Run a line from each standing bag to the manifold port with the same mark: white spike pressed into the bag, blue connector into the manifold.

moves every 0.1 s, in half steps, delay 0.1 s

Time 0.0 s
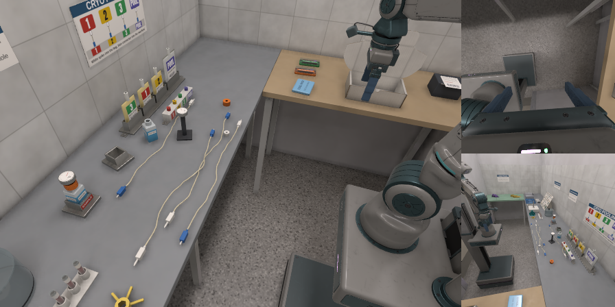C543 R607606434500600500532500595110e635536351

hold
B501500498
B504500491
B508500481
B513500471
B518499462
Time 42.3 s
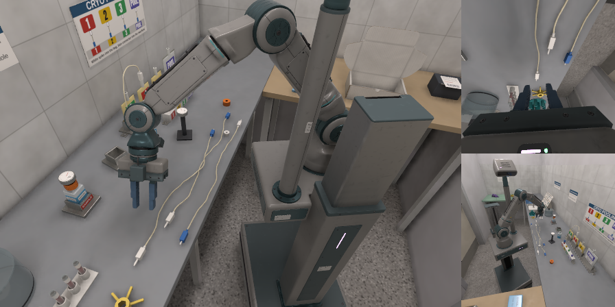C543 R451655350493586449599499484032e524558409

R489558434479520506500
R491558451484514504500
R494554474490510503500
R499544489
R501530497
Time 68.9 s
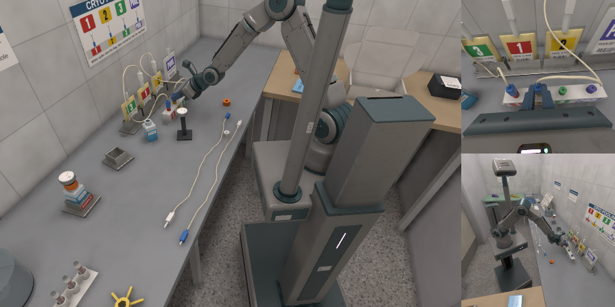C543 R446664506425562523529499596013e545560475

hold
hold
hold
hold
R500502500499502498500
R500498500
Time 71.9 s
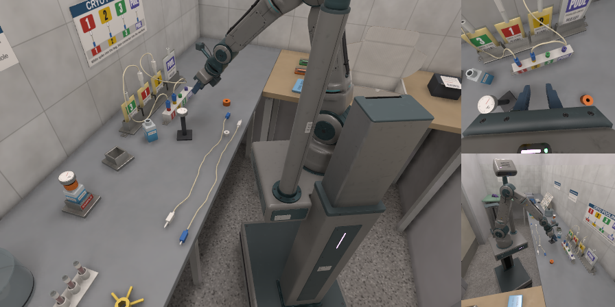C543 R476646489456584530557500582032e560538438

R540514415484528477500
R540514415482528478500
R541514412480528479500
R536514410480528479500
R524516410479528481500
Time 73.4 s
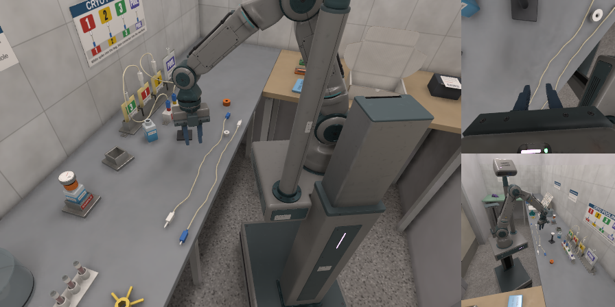C543 R475657419504599484597500522032e543544426

R469512408473528496500
R473512406472528498500
R477510404472528498500
R484510405472528498500
R486510406471526501500e486510494
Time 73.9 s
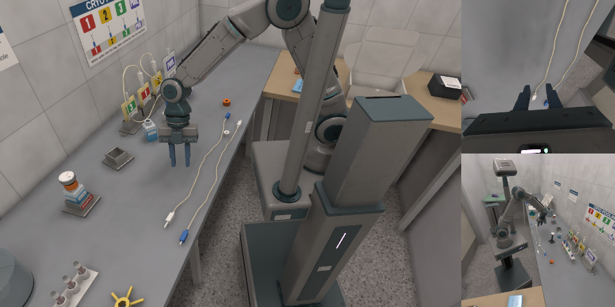C543 R467660392499591458600499495032e535548426

R492510403472526503500
R493510405473526505500
R492512408474526506500
R492520421477524507500
R495530440482520505500
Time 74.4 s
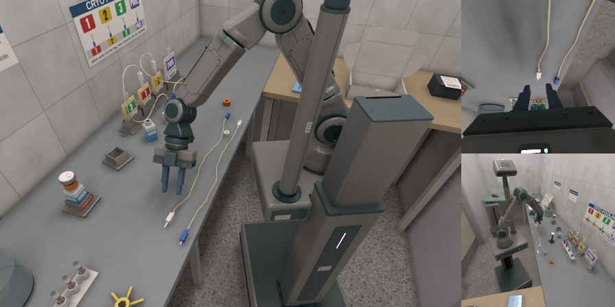C543 R465663371485580442597500475032e531551426

R496538462488512504500
R496540479493506504500
R498532492
R501520497
R502510499
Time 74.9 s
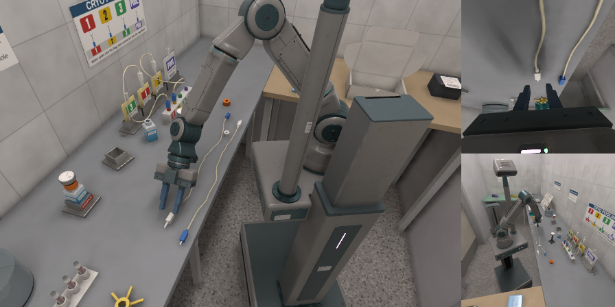C543 R464672365480576439595500469032e523557430

hold
R501500502
hold
hold
R500502500
R499508498500502500500
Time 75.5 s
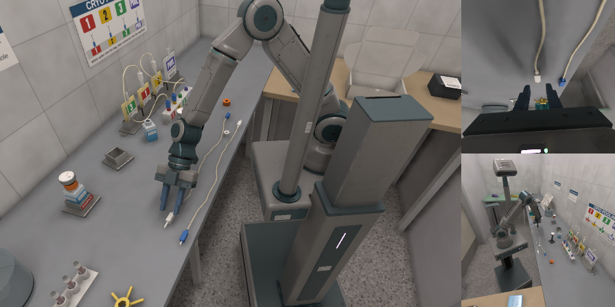C543 R464672365480576439595500469032e523558430

R499512498500504500492
R499512498
R501512497502504499500
R499512498
R501510497500502500500
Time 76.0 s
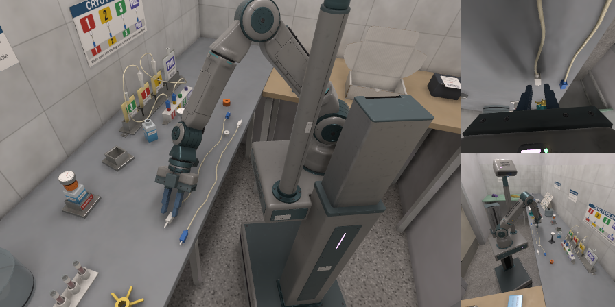C543 R464675365478577440594500466024e521559431

R500510500
R501512502
R500512500
R500512500
R500510500
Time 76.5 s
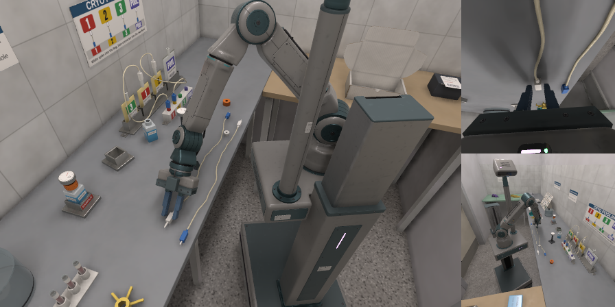C543 R464678365478577440594500466024e519562433

R500512500
R500512500
R500512500
R500500500
hold
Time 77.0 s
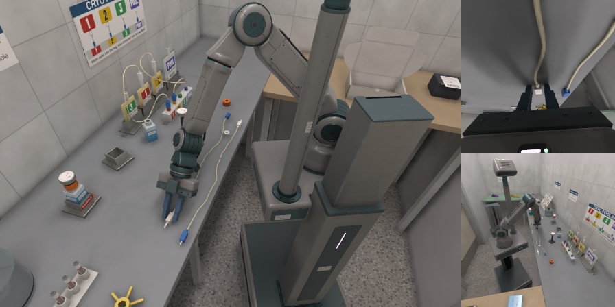C543 R464680365478576439594500466024e517563434

hold
hold
R500500500
hold
R500500500500500500476
hold
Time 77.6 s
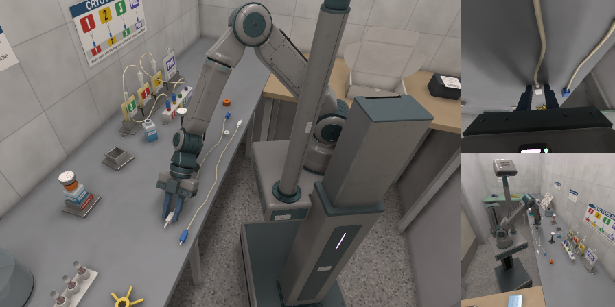C543 R464680365478577439594500466018e518563434

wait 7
R500502500
hold
hold
R500492500
R501480502
R504456504504498498500
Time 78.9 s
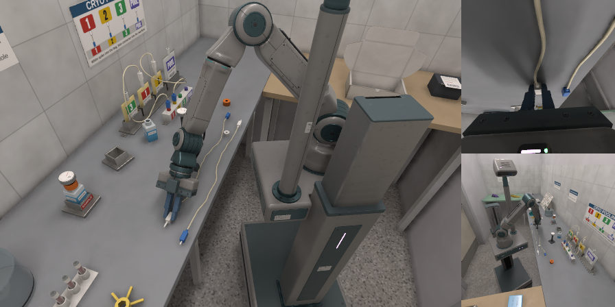C543 R464678365478577440594500466013e519562433

R508436507505494497500
R512416514512488496500
R516406523515484495500
R518398531518480495500
R520396535521478496500
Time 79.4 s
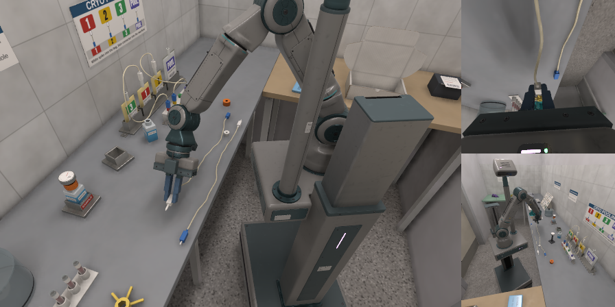C543 R467657369487583445597500476013e537547422

R521396537522478495500
R521396537522478495500
R520396535523476497500
R519396538524476499500
R519402542524478499500
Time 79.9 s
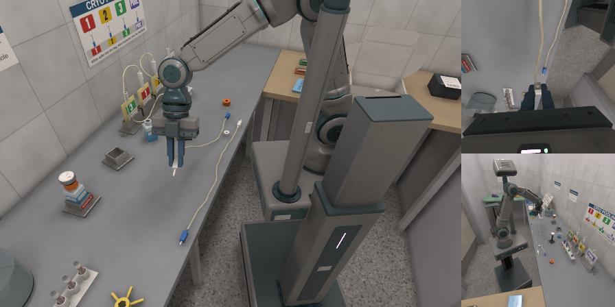C543 R472630379498592461600500496013e553540420

R516414550522480500500
R513436565522482500500
R510456582522484500500
R507478599523488502500
R507494613524490504500
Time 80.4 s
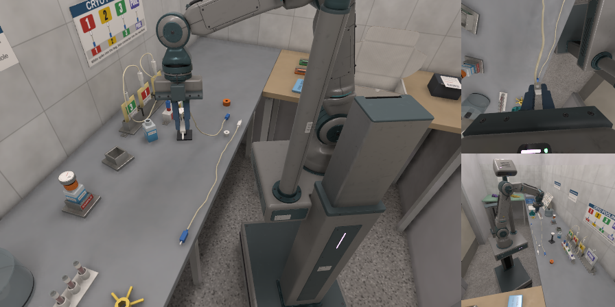C543 R476614397502598481599500511013e560537421

R507502617524492504500
R506502618524492504500
R506502618524492504500
R506502618524492504500
R506502618522494504500
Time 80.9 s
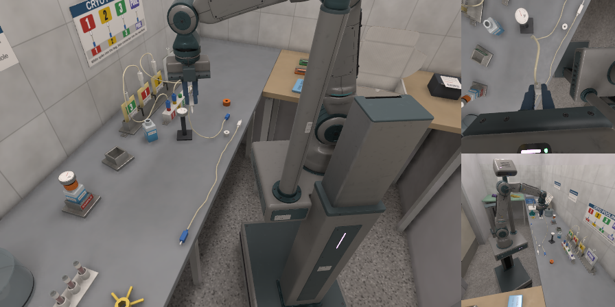C543 R478615428500600502598500518013e565536424

R504500619523492506500
R504500619523492506500
R505500616523492506500
R505500616523494506500
R506500618523492506500
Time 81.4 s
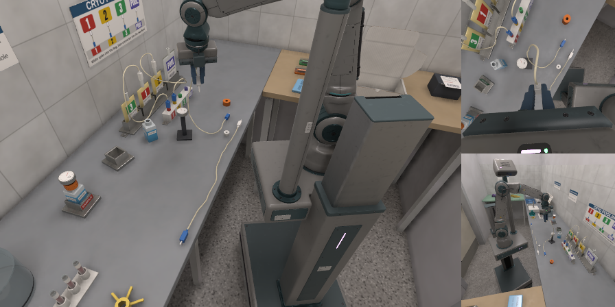C543 R480615458495598521597500524013e567536427

R504500619524492508500
R503500617524492508500
R502498615524492508500
R502498615524492508500
R494500613522490509500e485504510
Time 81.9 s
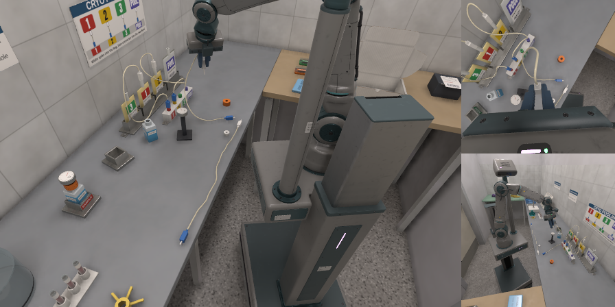C543 R482615489487590541595500531013e567536430

R483500609520484508500e475506513
R464500603518478509500
R452500600518472509500
R440500595516468510500
R433500590514466511500
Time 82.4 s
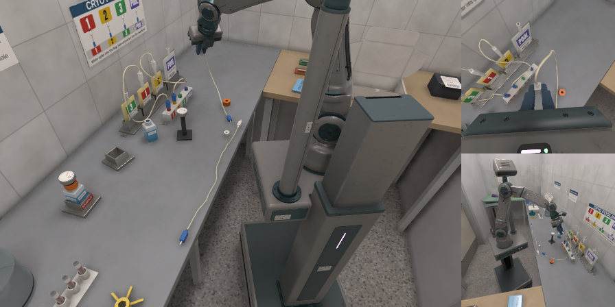C543 R473615516472582550587499550013e558539437

R430500589513464512500
R430498589513462512500
R430498589511462513500
R430500587512464514500
R430500587510464515500
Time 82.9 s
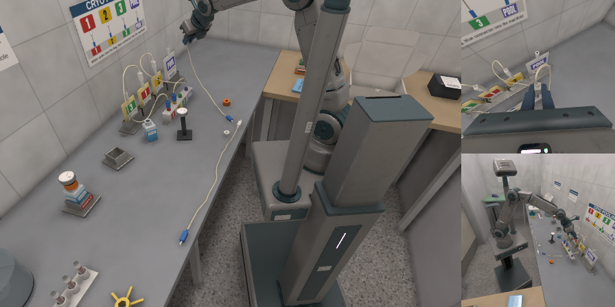C543 R457615539450573546567499575013e551547457

R430500582510464515500
R431500577507470514500
R431504568506476513500
R434510551502484508500
R443516538501492506500
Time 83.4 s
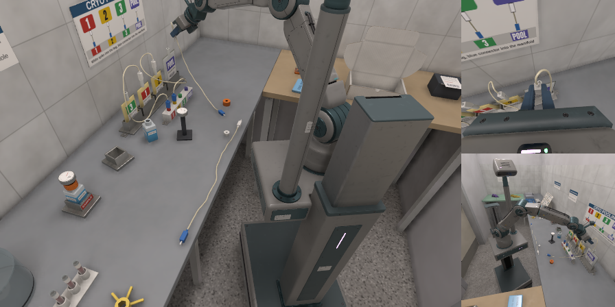C543 R441617559434566536547499588013e547564481

R464510518
R487504504501498502500
hold
hold
hold
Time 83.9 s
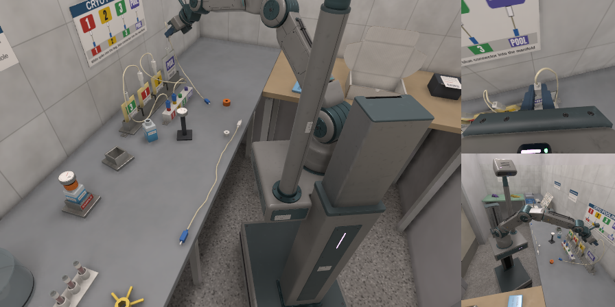C543 R436619561432565535546500589013e544568484

R491506504
R484512508
R486516507
R495512503
R502506499
